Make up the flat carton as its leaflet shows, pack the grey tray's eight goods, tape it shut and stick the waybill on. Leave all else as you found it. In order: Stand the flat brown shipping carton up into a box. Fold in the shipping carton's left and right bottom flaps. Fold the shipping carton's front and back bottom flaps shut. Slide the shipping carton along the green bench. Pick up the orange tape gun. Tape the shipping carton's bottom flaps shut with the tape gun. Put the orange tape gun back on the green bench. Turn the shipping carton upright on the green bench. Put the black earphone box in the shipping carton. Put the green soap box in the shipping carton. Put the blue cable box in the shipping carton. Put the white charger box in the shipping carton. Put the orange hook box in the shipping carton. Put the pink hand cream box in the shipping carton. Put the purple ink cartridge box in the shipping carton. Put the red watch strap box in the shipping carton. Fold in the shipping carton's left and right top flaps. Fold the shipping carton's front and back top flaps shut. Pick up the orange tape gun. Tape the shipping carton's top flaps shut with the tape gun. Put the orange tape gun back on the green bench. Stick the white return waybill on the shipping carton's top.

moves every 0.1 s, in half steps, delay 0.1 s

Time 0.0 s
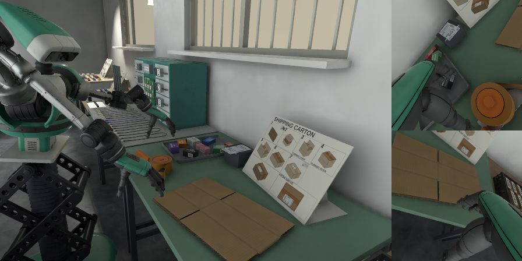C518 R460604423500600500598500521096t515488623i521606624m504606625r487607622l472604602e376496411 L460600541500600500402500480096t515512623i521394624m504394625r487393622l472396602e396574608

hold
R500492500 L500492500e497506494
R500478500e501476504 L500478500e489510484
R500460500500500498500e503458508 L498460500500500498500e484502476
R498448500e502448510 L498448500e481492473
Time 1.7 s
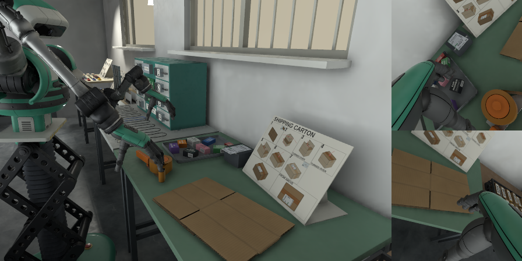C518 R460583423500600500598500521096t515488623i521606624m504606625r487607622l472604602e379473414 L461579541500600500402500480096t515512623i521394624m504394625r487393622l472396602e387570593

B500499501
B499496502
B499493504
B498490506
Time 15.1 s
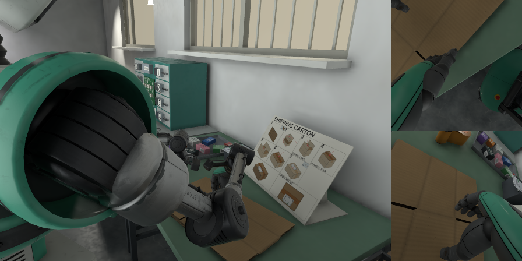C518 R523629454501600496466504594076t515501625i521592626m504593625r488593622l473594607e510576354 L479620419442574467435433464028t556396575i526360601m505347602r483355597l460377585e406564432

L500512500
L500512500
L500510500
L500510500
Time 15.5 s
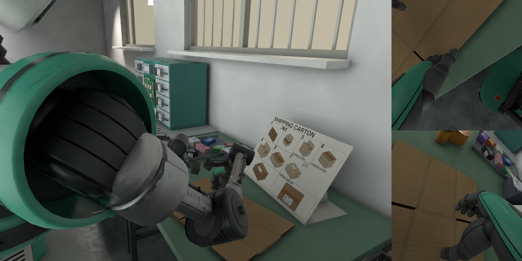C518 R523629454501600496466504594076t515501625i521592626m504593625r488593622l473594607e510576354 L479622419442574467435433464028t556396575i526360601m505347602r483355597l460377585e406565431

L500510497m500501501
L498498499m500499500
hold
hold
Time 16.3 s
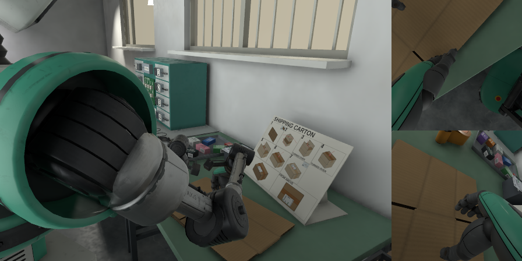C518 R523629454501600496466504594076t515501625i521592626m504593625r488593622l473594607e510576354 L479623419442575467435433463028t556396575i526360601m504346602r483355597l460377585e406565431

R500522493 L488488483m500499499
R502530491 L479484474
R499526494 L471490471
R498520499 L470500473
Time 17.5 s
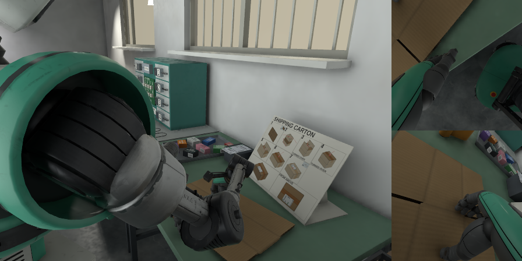C518 R523637453501600498467502594074t515501625i521591626m504591625r488593622l473594607e508577354 L471625410442574467436433463028t556396575i526360601m504346602r483355597l460377585e399569431

hold
hold
Ri500502499m499504501 L502500504
hold
hold
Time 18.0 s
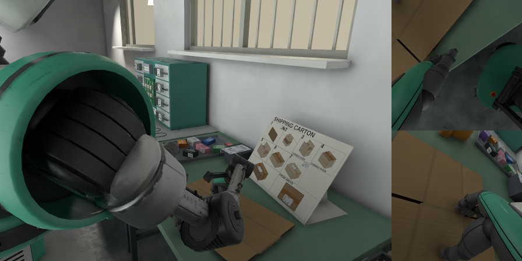C518 R523637453501600499467501594075t515501625i521592625m504591625r488593622l473594607e508577353 L471625411442574467436433463028t556396575i526360601m504346602r483355597l460377585e399569431

Ri500500501
Ri500499501m499505502 L502500501
hold
Rm499506502 L505500504
Rm499506501 L505500506
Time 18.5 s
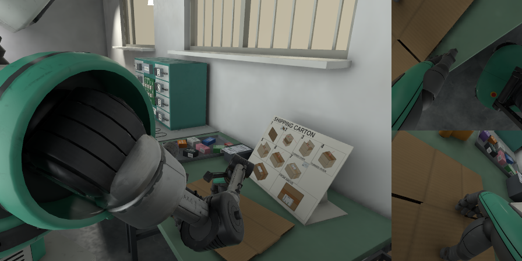C518 R523637453501600499467501594075t515501625i521593626m504591625r488593622l473594607e508577353 L471625411442574467436433463028t556396575i526360601m504346602r483355597l460377585e399569431

L507500508
Rm499507501 L508500509
L510500507
L510500507
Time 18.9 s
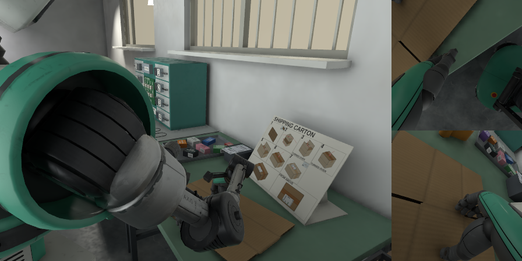C518 R523637452501600499467501594075t515501625i521592626m504591625r488593622l473594607e508577353 L472625412442574467436433463028t556396575i526360601m504346602r483355597l460377585e400569431

Rm499507501 L507500508
R501510498m498508501 L507500508
L508502509
L510500507
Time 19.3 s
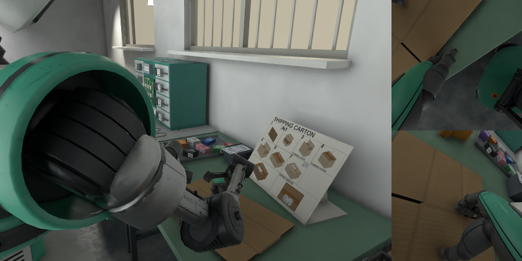C518 R523637452501600499467501594075t515501625i521592626m504591625r488593622l473594607e508577353 L473625413442574467436433463028t556396575i526360601m504346602r483355597l460377585e402568431

R503510500496500499500 L508500506m500499499
L508500509m500499498
R502502501500500500500 L502500501
Rm500504500 L498500499m500498498
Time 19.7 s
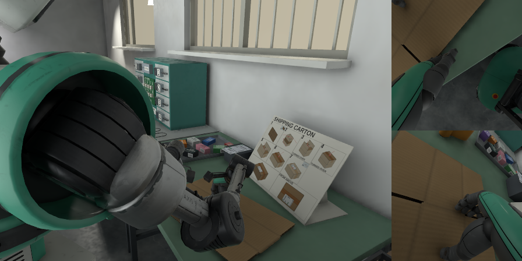C518 R523637452501600499466502594077t515501625i521592626m503595626r488593622l473594607e508577353 L475625414442574467436433463027t556396575i526360601m505349605r483355597l460377585e403568431

Rm501502500 Lm500497497
Rm501500500 L499500502
Rm501499500 Lm500498497
Rm501498500 Lm499498497
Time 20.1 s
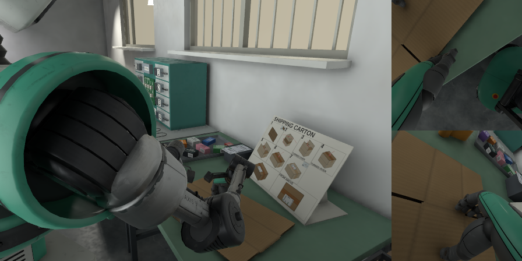C518 R523637453501600499467501594079t515501625i521592626m503598626r488593622l473594607e508578353 L475625414442574467436433463028t556396575i526360601m505347603r483355597l460377585e403568431

Rm501497500
R500508500497500500500m501496500
R500518500494500498500m501495500
R501522498m501495500 L503502502500500497500
R502522494493500500500m500495501 L507504508501502496500
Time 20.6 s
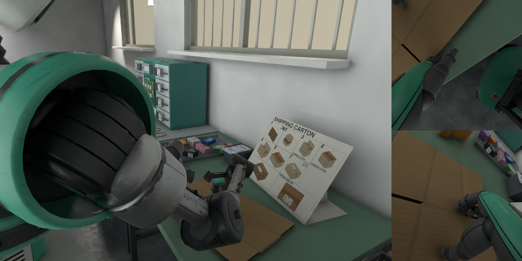C518 R523637453501600499467501594077t515501625i521592626m504595625r488593622l473594607e508577354 L474625414442574467436433463028t556396575i526360601m505347602r483355597l460377585e403568431

R502522494 L507508508504500491500
Rm501494501 L502514504509498484500
L497516500513498480500r499499499
R502522494m501494501 L496518499511500478500m499495494r499499499
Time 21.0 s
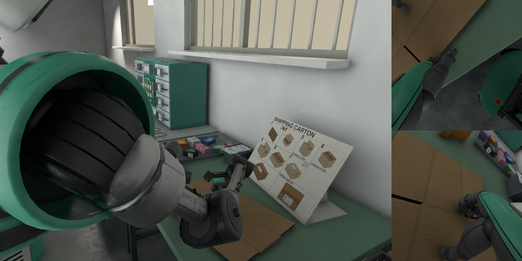C518 R523637453501600499467501594077t515501625i521591626m504595625r488593622l473594607e508577355 L475627414447579469432438461026t556396575i526360601m505350606r483357599l460377585e400569431

Rt500501500m500497501 L496516499511498478500m499494493r499498498
Rt500506500i500498500 L496516499511498478500r499498498
Rt500510500i500496500m500497500 L497518498514498478500m498493492r499497497
Rm500496500 L498520499514498478500m498493491r499497497
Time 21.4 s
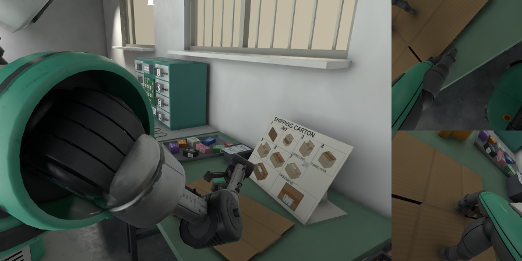C518 R523637453500600499467501594076t515502625i521591626m504595625r488593622l473594607e508577355 L473631413460588476424453456026t556396575i526360601m505350606r483357599l460377585e391572432

Rt500505500i500497500 L498520499514496475500m498492491r499497496
Rt500502500i500498500 L500520500515496474500
Rt500499500i500499500 L502520501518496473500m498492491
Rm500497501 L503522502518496473500
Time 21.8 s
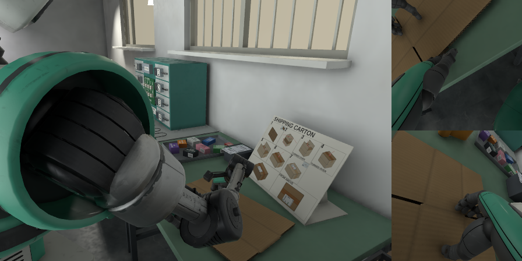C518 R523637453501600499467502594071t515506624i521591625m504595624r488593622l473594607e508577355 L472636412475596485418471450027t556396575i526359601m505349605r482355598l460377585e382575431

Rt500498500 L506522502518494473500
Ri500500501 L508522503519494472500
Rt501497500 L510520503519492472500r499499499
L512520504519492472500e480516480
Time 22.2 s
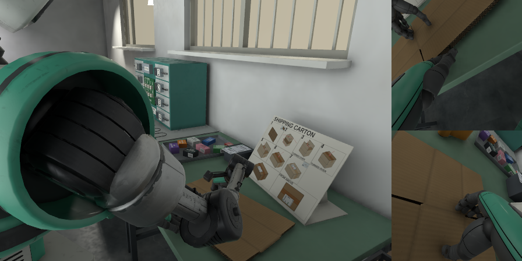C518 R523637454501600499467502594072t514506624i520591625m503595625r488593622l473594607e508577355 L473641411494600497416493446027t556396575i526359601m505348604r482354596l460377585e375578428

Ri501500500 L512514507516494475500m497493490r500500501
Rt500499500 L513502510513496480500r501501502
L512490511508496486500m497494491
L512480511505498494500m497491486r501502502
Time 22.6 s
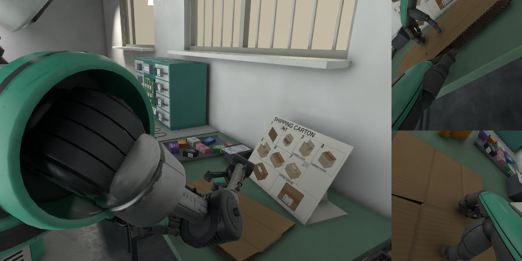C518 R523637453501600499467501594075t515504624i520592626m503595625r488593622l473594607e508576355 L475644411510599507419512443028t556396575i526359601m505347604r482353596l460377585e372581424

Rt500499500 L513476512m496490485r501502502
L515474514m496490484r500501500
Rm501497500 L516478515m497491485r500499499
L518482516m498492486
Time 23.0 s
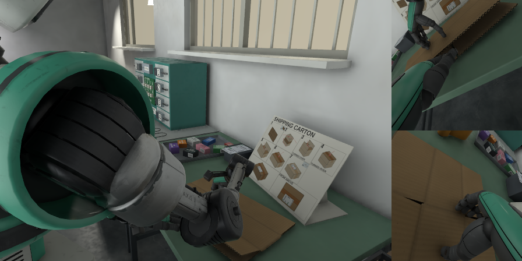C518 R523637454501600498467502594075t515504624i520592625m503595625r488593622l473594607e508576355 L477641413513599510420516443028t556396575i526359601m504347603r483356599l460377585e372581424

L521490518m499495491
L523496520501500496500m500493486
L523502522501502496500m500495490
L520508523501504498500m501493486
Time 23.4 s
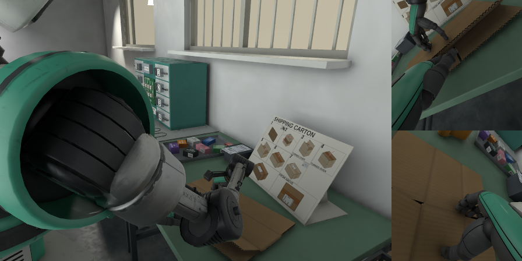C518 R523637454501600498467502594074t515504624i520592625m504594625r488593622l473594607e508576355 L480639416514599509420517443029t556396575i526359601m502346601r483355598l460377585e374581425

L514514521500508500500m501494489
L510514520499512502500
L505514524498516503500m501496494
L500514523496520505500m501497496e501476526
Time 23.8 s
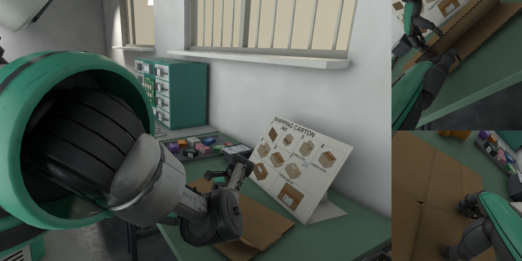C518 R523637454501600498467502594074t515504624i520592625m504594625r488593622l473594607e508576355 L482643419514599508417516447030t556396575i526359601m504343593r483355598l460377585e375580426

R500522493 L496514522497524508500m500497498e500470530
R500518493 L492514524497530510500m500498499e501466533
R500514493 L489512524496534509500e503460537
R500510493 L488510523494534511500m499500501
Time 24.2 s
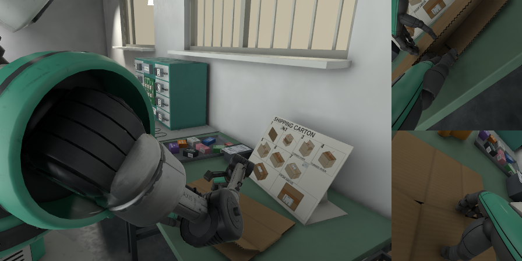C518 R523637453501600498467502594074t515503624i520592625m504594625r488593622l473594607e508576355 L480646423509599504408510463031t556396575i526359600m505341592r483355598l460377585e375574432

R499508494t500498500i501500500 L490508517496526509500i501498497m499500501
R501508496m500497501 L493506510m499501502l500502502
R501508496m500496501 Li501503503m499501502
Li502500499l500501501
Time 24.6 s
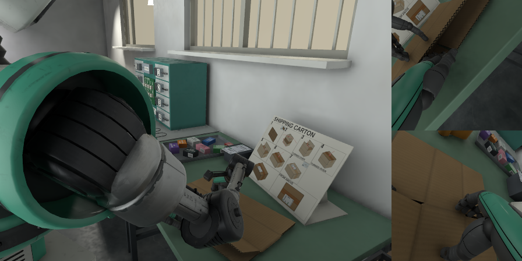C518 R523637453501600497467503594077t515502624i521593625m504595625r488593622l473594607e508577355 L478647427506600501402506480032t556396575i526356596m505342595r483354596l460377585e375567437

Rm501495501 Li502500498m499501501l500500499
R502510494m501494501 L500506497i502500498m499501501l500499498
R506514489 L503506492i502504502m499501502r499502501
R511514476m501493501 L510506480i502501498m499502503
